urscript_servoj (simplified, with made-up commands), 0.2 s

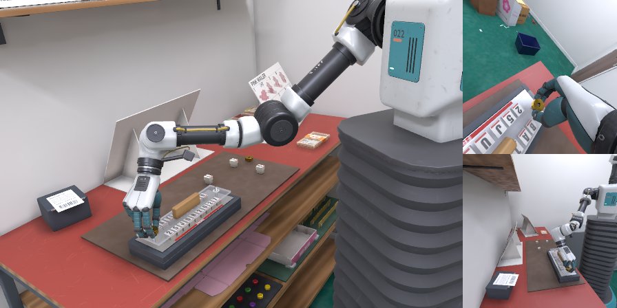R joints 39 10 58 40 -79 -60, 593 -237 87, -1 0 -100, 59 81 0, 22, tips 14 29 124, 24 65 125, 7 67 125, -10 43 56, -22 42 51. Torso joints 444. Base. Camera 641 618 637, -28 -87 -40, -94 33 -7
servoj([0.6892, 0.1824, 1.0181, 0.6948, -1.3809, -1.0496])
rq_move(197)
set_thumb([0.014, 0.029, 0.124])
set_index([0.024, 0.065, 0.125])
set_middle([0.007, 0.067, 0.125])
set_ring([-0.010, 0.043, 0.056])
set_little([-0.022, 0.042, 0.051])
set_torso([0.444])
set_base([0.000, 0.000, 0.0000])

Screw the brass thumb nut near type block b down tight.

servoj([0.5371, 0.1249, 1.2525, 0.4380, -1.2421, -0.5630])
rq_move(237)
set_thumb([0.016, 0.043, 0.120])
set_index([0.023, 0.060, 0.124])
set_middle([0.006, 0.061, 0.123])
set_ring([-0.010, 0.042, 0.057])
set_base([0.000, 0.000, -0.0003])
